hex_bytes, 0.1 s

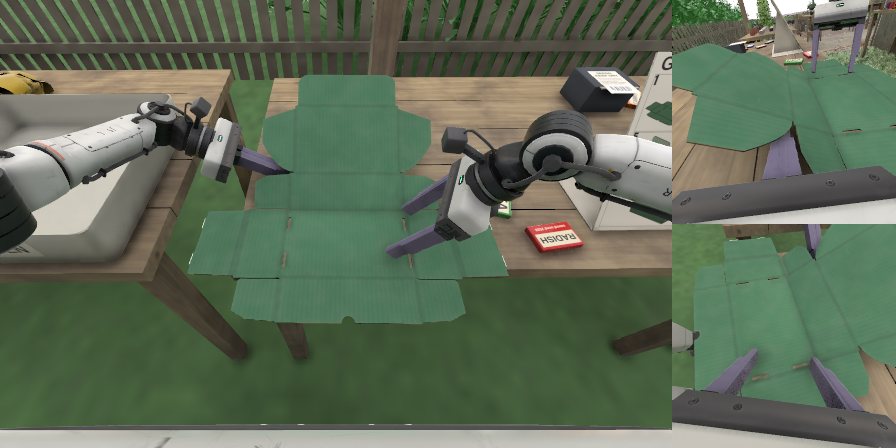R 122 427 314, -46 86 20, 39 0 92, 94. L -103 441 472, 86 50 4, 3 1 -100, 0. Base. Head 0 53. Camera 1262, 0 80 60, 100 0 0

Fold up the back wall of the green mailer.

74184378D86880274F378800800800800800800FFC800800800800800
